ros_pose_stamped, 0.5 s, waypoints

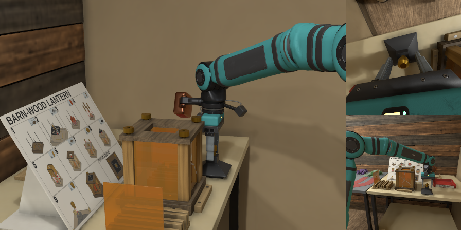R 622 -433 64, 1 0 -100, -17 99 0, 60. Camera 160 847 518, 40 -88 -24, -91 -41 -2
pose: {position: {x: 0.6218, y: -0.4334, z: 0.0641}, orientation: {x: -0.083, y: 0.997, z: 0.001, w: 0.004}}
gripper: {position: 0.0602}

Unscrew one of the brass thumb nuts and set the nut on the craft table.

pose: {position: {x: 0.6378, y: -0.4139, z: 0.1443}, orientation: {x: 0.165, y: 0.986, z: -0.001, w: 0.003}}
gripper: {position: 0.0353}
